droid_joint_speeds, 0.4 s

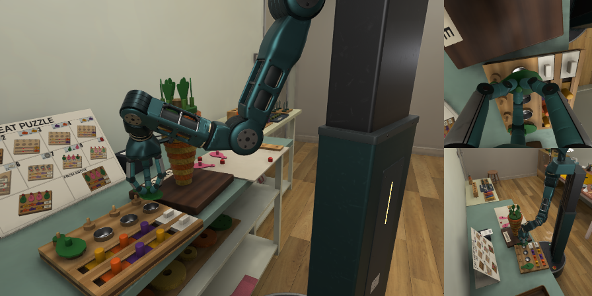R joints -62 17 100 -42 -109 -110, 323 309 855, -1 0 -100, -91 42 1, 8, tips 0 -10 152, 11 6 152, -13 7 152. Torso joints 682. Base. Camera -342 604 1185, 72 -62 -30, -66 -75 -3

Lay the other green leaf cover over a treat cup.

[0.02, 0.05, -0.15, 0.01, 0.07, 0.06, 1.00, 0.000, 0.000, 0.000, 0.000, 0.000, 0.000, 0.000, 0.000, 0.000, 0.000, 0.000, 0.000, 0.000]
